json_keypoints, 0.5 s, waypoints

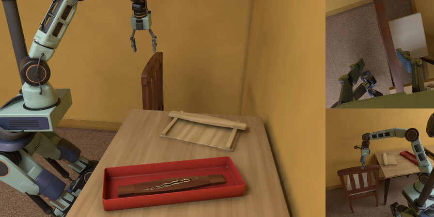R 435 438 984, 5 23 -97, 99 -16 1, 95. Base. Camera 560 -1117 1376, -2 90 -43, 100 1 -2
{"arm": {"points": [429.0, 410.6, 1100.3, 378.7, 447.6, 982.9, 491.7, 429.0, 984.5]}, "base": [0.0, 0.0, 0.000]}

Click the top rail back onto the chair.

{"arm": {"points": [382.1, 386.2, 1128.5, 327.7, 422.0, 1011.1, 446.7, 403.7, 1012.1]}, "base": [0.0, 0.1, 0.000]}
